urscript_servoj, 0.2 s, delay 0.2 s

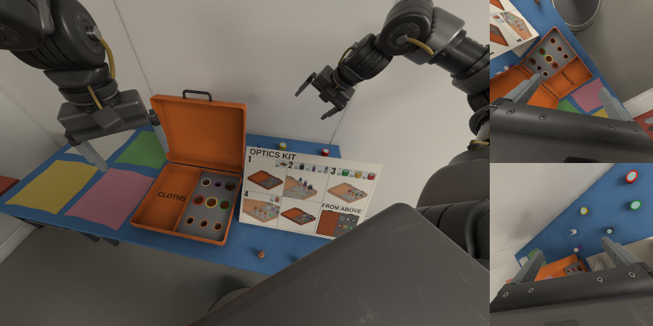R joints 112 76 -92 113 -78 -3 6, 524 -482 346, 53 7 -85, -71 -51 -48, 110. L joints 149 1 -133 107 -33 46 -163, 453 57 410, 0 0 -100, 0 100 0, 110. Torso joints 789. Base. Head -26 49. Camera 120 -34 682, 59 -29 -75, -43 -90 0
servoj([1.9617, 1.3209, -1.6062, 1.9641, -1.3662, -0.0567, 0.0999]) # right
rq_move(0) # right
servoj([2.5964, 0.0105, -2.3265, 1.8706, -0.5798, 0.7958, -2.8443]) # left
rq_move(0) # left
set_torso([0.789])
set_base([0.000, 0.000, 0.0000])
set_head([-0.4499, 0.8515])

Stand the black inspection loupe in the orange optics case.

servoj([2.1447, 1.1971, -1.9643, 1.9758, -1.3101, -0.1280, -0.1240]) # right
servoj([2.5977, 0.0112, -2.3263, 1.8707, -0.5799, 0.7970, -2.8445]) # left
set_base([0.000, 0.000, 0.0004])
